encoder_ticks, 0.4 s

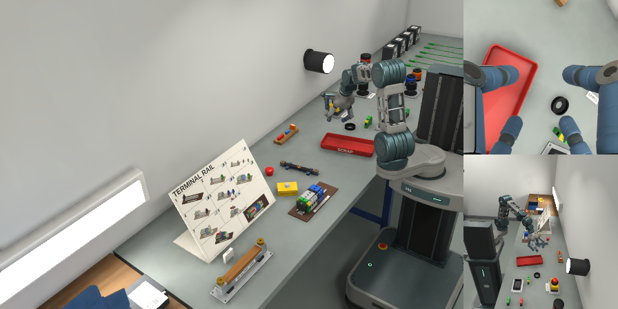R joints 31 97 13 109 -4 32 60, -72 -469 972, -23 -39 -89, -97 14 19, 76, tips 0 -47 158, 47 0 158, 0 47 157, -47 0 158. Torso joints 567. Base. Camera 1586 378 2015, -61 -56 -56, -63 77 -9
2404,3150,2193,3291,2002,2407,2735,76,0,-47,158,47,0,158,0,47,157,-47,0,158,567,0,0,2048

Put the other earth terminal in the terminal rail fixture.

2527,3045,2293,3143,2200,2511,2836,76,0,-48,157,48,0,157,0,48,157,-48,0,157,567,0,0,2048
